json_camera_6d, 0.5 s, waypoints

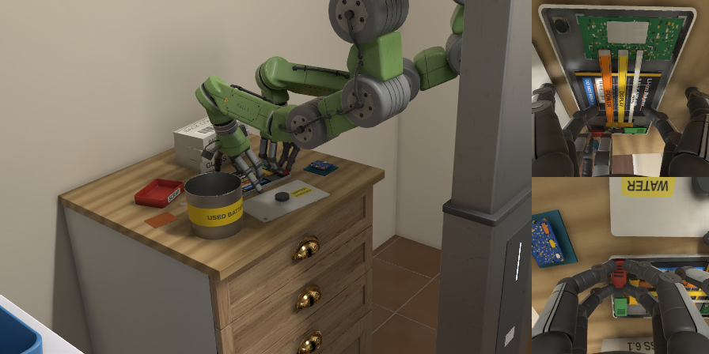R 39 -28 1757, 7 90 43, -76 33 -56, 7, tips 19 -12 145, 18 11 145, -18 11 145, -18 -15 146. L -58 -1 1736, 26 79 56, -64 -30 71, 126, tips 19 90 138, 18 -90 139, -18 -39 147, -18 42 148. Base. Camera 1628, -6 -91 -41
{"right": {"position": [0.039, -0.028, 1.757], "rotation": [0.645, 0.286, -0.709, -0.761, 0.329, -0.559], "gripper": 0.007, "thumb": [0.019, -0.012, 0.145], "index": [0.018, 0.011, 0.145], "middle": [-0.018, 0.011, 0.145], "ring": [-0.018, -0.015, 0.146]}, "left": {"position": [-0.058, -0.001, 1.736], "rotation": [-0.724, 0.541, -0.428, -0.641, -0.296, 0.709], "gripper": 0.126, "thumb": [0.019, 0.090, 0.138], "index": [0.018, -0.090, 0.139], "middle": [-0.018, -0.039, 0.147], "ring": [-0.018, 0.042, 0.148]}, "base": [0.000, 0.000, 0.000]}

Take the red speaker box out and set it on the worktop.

{"right": {"position": [0.037, -0.037, 1.754], "rotation": [0.645, 0.280, -0.711, -0.761, 0.330, -0.559], "gripper": 0.000, "thumb": [0.019, 0.025, 0.117], "index": [0.018, -0.039, 0.099], "middle": [-0.018, -0.039, 0.099], "ring": [-0.018, 0.038, 0.099]}, "left": {"position": [-0.054, 0.019, 1.744], "rotation": [-0.728, 0.525, -0.440, -0.641, -0.294, 0.709], "gripper": 0.126, "thumb": [0.019, 0.090, 0.138], "index": [0.018, -0.090, 0.139], "middle": [-0.018, -0.030, 0.149], "ring": [-0.018, 0.044, 0.149]}, "base": [0.000, 0.000, 0.000]}
